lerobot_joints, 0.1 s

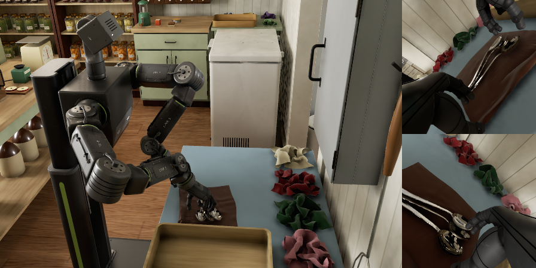R joints 85 61 -113 128 38 -59 76, 431 -197 817, -10 -1 -99, 98 15 -10, 57, tips 12 5 105, 20 75 106, 5 74 106, -8 34 55, -18 33 50. L joints 102 -14 -135 124 45 -81 154, 340 -44 798, 10 0 -99, -99 0 -10, 37, tips 12 -14 104, 20 -64 106, 5 -64 105, -8 -34 56, -18 -33 50. Torso joints 677. Base. Camera 596 -1253 1675, -13 87 -47, 99 13 -3
{"right_j1.pos": 85.1, "right_j2.pos": 61.5, "right_j3.pos": -113.2, "right_j4.pos": 128.3, "right_j5.pos": 37.9, "right_j6.pos": -59.0, "right_j7.pos": 76.4, "right_grip.pos": 71, "right_thumb_x.pos": 12.1, "right_thumb_y.pos": 4.8, "right_thumb_z.pos": 104.6, "right_index_x.pos": 19.9, "right_index_y.pos": 74.5, "right_index_z.pos": 105.7, "right_middle_x.pos": 5.4, "right_middle_y.pos": 74.2, "right_middle_z.pos": 105.7, "right_ring_x.pos": -8.4, "right_ring_y.pos": 33.7, "right_ring_z.pos": 55.3, "right_little_x.pos": -18.1, "right_little_y.pos": 33.1, "right_little_z.pos": 49.8, "left_j1.pos": 102.3, "left_j2.pos": -14.3, "left_j3.pos": -134.5, "left_j4.pos": 123.8, "left_j5.pos": 45.1, "left_j6.pos": -81.4, "left_j7.pos": 153.9, "left_grip.pos": 46, "left_thumb_x.pos": 12.4, "left_thumb_y.pos": -14.4, "left_thumb_z.pos": 104.4, "left_index_x.pos": 19.6, "left_index_y.pos": -64.1, "left_index_z.pos": 105.7, "left_middle_x.pos": 5.4, "left_middle_y.pos": -64.3, "left_middle_z.pos": 105.3, "left_ring_x.pos": -8.5, "left_ring_y.pos": -34.1, "left_ring_z.pos": 55.6, "left_little_x.pos": -17.8, "left_little_y.pos": -32.7, "left_little_z.pos": 49.9, "t1.pos": 677.1, "forward.pos": 0.0, "left.pos": 0.0, "turn_left.pos": 0.0}

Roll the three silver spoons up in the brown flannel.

{"right_j1.pos": 86.5, "right_j2.pos": 57.8, "right_j3.pos": -113.8, "right_j4.pos": 124.1, "right_j5.pos": 41.3, "right_j6.pos": -57.6, "right_j7.pos": 74.8, "right_grip.pos": 79, "right_thumb_x.pos": 13.1, "right_thumb_y.pos": 1.8, "right_thumb_z.pos": 104.6, "right_index_x.pos": 19.9, "right_index_y.pos": 76.5, "right_index_z.pos": 105.7, "right_middle_x.pos": 5.4, "right_middle_y.pos": 77.2, "right_middle_z.pos": 105.7, "right_ring_x.pos": -8.4, "right_ring_y.pos": 33.8, "right_ring_z.pos": 55.7, "right_little_x.pos": -17.9, "right_little_y.pos": 33.2, "right_little_z.pos": 50.2, "left_j1.pos": 102.3, "left_j2.pos": -14.3, "left_j3.pos": -134.5, "left_j4.pos": 123.8, "left_j5.pos": 45.1, "left_j6.pos": -81.4, "left_j7.pos": 153.9, "left_grip.pos": 47, "left_thumb_x.pos": 12.5, "left_thumb_y.pos": -14.1, "left_thumb_z.pos": 104.4, "left_index_x.pos": 19.5, "left_index_y.pos": -63.3, "left_index_z.pos": 105.7, "left_middle_x.pos": 5.4, "left_middle_y.pos": -65.1, "left_middle_z.pos": 105.3, "left_ring_x.pos": -8.5, "left_ring_y.pos": -34.1, "left_ring_z.pos": 55.7, "left_little_x.pos": -17.6, "left_little_y.pos": -32.7, "left_little_z.pos": 50.3, "t1.pos": 677.2, "forward.pos": 0.0, "left.pos": 0.1, "turn_left.pos": 0.0}
